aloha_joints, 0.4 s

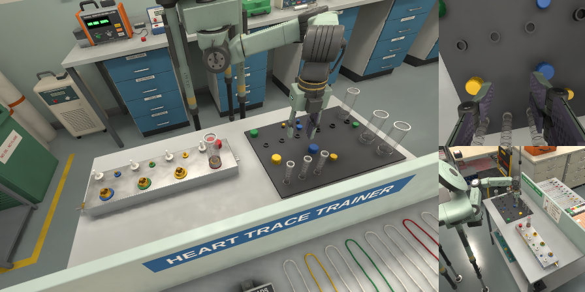R joints -72 102 77 108 74 99 156, 664 130 105, 0 0 -100, 24 97 0, 43. Torso joints 605. Base. Camera 1040 -175 521, -69 11 -71, 26 96 -11
[-1.261, 1.787, 1.340, 1.879, 1.287, 1.720, 2.720, 0.36, 0.605, 0.000, 0.000, 0.000]

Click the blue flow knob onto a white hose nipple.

[-1.315, 1.739, 1.407, 1.814, 1.371, 1.686, 2.753, 0.36, 0.605, 0.000, 0.000, 0.000]
